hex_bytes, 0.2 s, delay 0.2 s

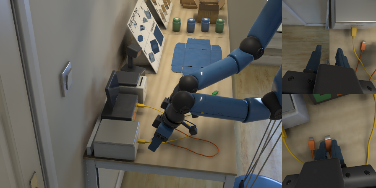R 88 1018 1314, -41 91 10, 24 0 97, 16. L 51 955 1115, -40 91 14, 33 -1 94, 37. Base. Camera 1069, 0 55 83, 100 0 0

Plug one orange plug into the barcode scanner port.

879A3C768800800800FFF812A2A82E8008008009B4800800800
